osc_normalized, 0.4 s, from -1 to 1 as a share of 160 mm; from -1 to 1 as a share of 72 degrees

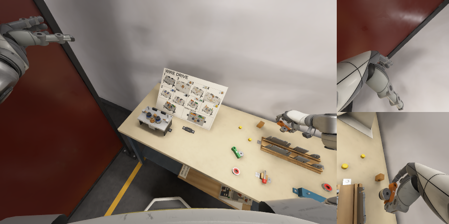R 511 -689 129, 10 -25 -96, 95 31 1, 42, tips 12 11 134, 17 89 135, 7 48 68, -11 47 60. L 551 288 635, 83 -56 -10, -56 -82 -7, 104, tips 9 10 133, 25 -112 135, 6 -113 135, -11 -113 131. Base. Camera 129 -5 782, 62 -3 -78, -5 -100 0

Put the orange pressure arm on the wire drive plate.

[-0.121, 0.552, 0.207, -0.001, 0.000, 0.058, 0.48, -0.006, 0.000, 0.000, 0.000, 0.000, 0.000, 0.000, 0.000, 0.000, 0.000, 0.000, 0.000, 0.002, 0.000, -0.001, 0.000, 0.000, 0.000, -1.00, 0.000, 0.000, 0.000, 0.000, 0.000, 0.000, 0.000, 0.000, 0.000, 0.000, 0.000, 0.000, 0.000, 0.000, 0.000]
